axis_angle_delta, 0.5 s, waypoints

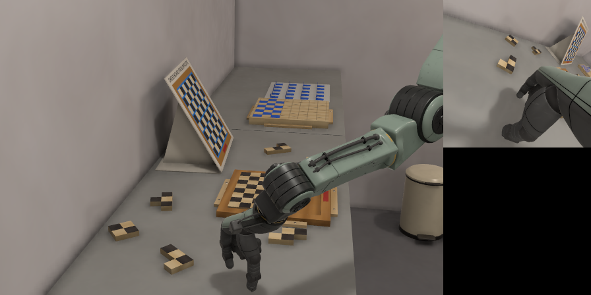R 363 543 46, 0 0 -100, 93 -36 0, 45, tips 20 12 149, 20 100 150, 8 53 90, -13 48 80. Base. Camera -234 1291 660, 61 -71 -34, -76 -65 0

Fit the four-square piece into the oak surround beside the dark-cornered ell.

position: 0.3 -0.1 -0.1; rotation: -0.51 0.82 0.24 0.6; gripper: 4.4; thumb: 0.0 -0.1 0.0; index: 0.0 -0.1 0.0; middle: 0.0 0.0 0.0; ring: 0.0 0.0 0.0
base: 8.2 0.0 0.0
